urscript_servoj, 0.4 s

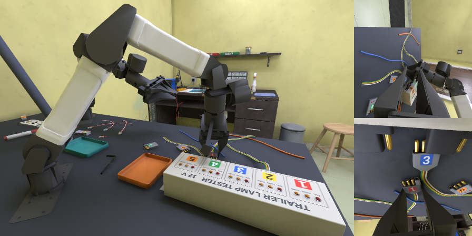R joints -5 37 79 54 71 -64, 508 -323 14, 19 31 -93, -86 50 -1, 32. L joints 50 18 107 -8 99 -102, 463 -81 167, 68 -59 -44, 13 -50 86, 25. Camera 254 -734 279, 31 91 -30, 95 -33 -2
servoj([-0.0930, 0.6471, 1.3802, 0.9439, 1.2333, -1.1101]) # right
rq_move(146) # right
servoj([0.8793, 0.3100, 1.8716, -0.1449, 1.7195, -1.7883]) # left
rq_move(171) # left

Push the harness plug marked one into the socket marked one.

servoj([-0.0931, 0.6334, 1.3306, 1.0123, 1.2379, -1.0528]) # right
rq_move(180) # right
servoj([0.9268, 0.3943, 1.8435, -0.2335, 1.7532, -1.7883]) # left
